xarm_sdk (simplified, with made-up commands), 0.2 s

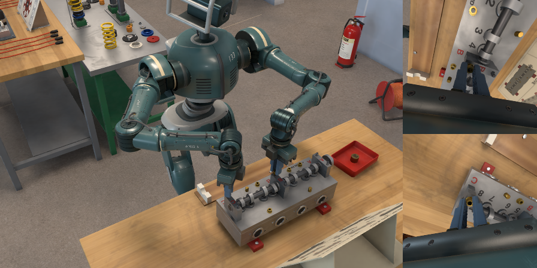R 494 -186 186, 0 0 -100, -63 77 0, 12. L 493 3 187, 0 0 -100, 99 16 0, 12. Base. Camera 1218 -687 1162, -67 37 -64, 50 87 -2
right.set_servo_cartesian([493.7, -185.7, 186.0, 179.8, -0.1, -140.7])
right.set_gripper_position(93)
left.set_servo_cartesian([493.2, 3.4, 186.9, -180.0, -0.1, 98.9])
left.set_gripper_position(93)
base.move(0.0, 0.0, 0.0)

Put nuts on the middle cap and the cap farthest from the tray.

right.set_servo_cartesian([493.7, -185.7, 181.0, 179.8, -0.1, -140.7])
right.set_gripper_position(1)
left.set_servo_cartesian([493.2, 3.4, 180.9, -180.0, -0.1, 99.0])
left.set_gripper_position(1)
